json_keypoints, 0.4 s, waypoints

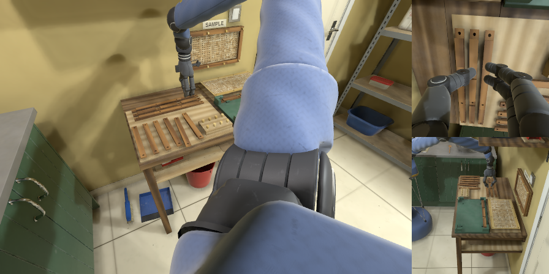R 600 -845 94, 4 -3 -100, -80 59 -5, 17, tips 0 -21 176, 15 19 178, -15 19 178. Base. Head -63 42. Camera 92 -83 582, 34 -66 -67, -89 -45 0
{"arm": {"points": [595.8, -842.0, 213.4, 614.9, -856.4, 94.4, 585.3, -834.5, 92.7], "thumb": [0.0, -20.6, 176.4], "index": [15.2, 18.9, 177.9], "middle": [-15.2, 18.7, 177.6]}, "base": [0.0, 0.0, 0.000], "head": [-1.099, 0.729]}

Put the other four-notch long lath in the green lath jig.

{"arm": {"points": [675.7, -779.9, 195.0, 692.0, -791.1, 75.2, 662.1, -769.2, 74.8], "thumb": [0.0, -19.9, 176.6], "index": [15.2, 19.0, 177.8], "middle": [-15.2, 18.8, 177.5]}, "base": [0.0, 0.1, 0.000]}
